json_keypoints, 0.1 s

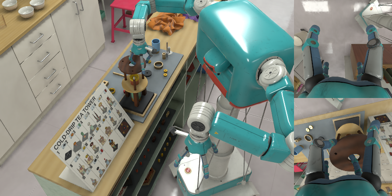R 382 -267 1101, -2 0 -100, 98 -17 -1, 45, tips 0 -27 122, 81 0 120, 0 31 123, -75 0 122. L 405 398 1213, 0 0 -100, 0 -100 0, 126, tips 0 73 123, 73 0 123, 0 -73 123, -73 0 123. Base. Camera 710 884 2118, -20 -65 -73, -94 34 -5
{"right": {"points": [383.7, -266.8, 1221.0, 349.8, -261.4, 1101.5, 413.8, -272.8, 1100.5], "thumb": [0.0, -27.3, 122.2], "index": [80.6, 0.0, 120.2], "middle": [0.0, 31.2, 122.7], "ring": [-75.4, 0.0, 122.3]}, "left": {"points": [405.7, 398.2, 1332.7, 405.3, 325.3, 1212.6, 405.1, 471.4, 1212.8], "thumb": [0.0, 72.7, 123.1], "index": [72.8, 0.0, 123.1], "middle": [0.0, -72.8, 123.1], "ring": [-72.8, 0.0, 123.1]}, "base": [0.0, 0.0, 0.000]}

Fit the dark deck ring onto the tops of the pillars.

{"right": {"points": [382.6, -266.0, 1206.6, 356.0, -261.5, 1087.0, 405.8, -270.3, 1086.3], "thumb": [0.0, 4.3, 103.0], "index": [85.2, 0.0, 117.1], "middle": [0.0, -14.8, 91.7], "ring": [-76.0, 0.0, 121.9]}, "left": {"points": [405.4, 397.7, 1333.3, 405.0, 324.8, 1213.2, 404.8, 470.9, 1213.4]}, "base": [-0.1, 0.0, 0.000]}
